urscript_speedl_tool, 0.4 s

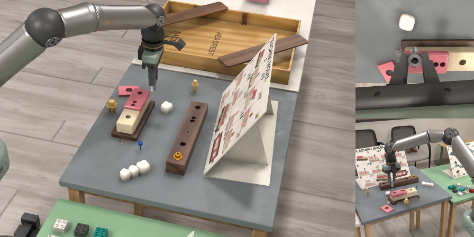R -49 1068 1558, 1 100 1, -18 1 -98, 21. Base. Camera 1979, 2 62 79, 100 -3 0

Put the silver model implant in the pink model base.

speedl(in_tool([-0.109, 0.200, -0.003, 0.00, 0.00, -1.42]), a=5)
rq_move(255)
set_base([0.000, 0.000, 0.000])
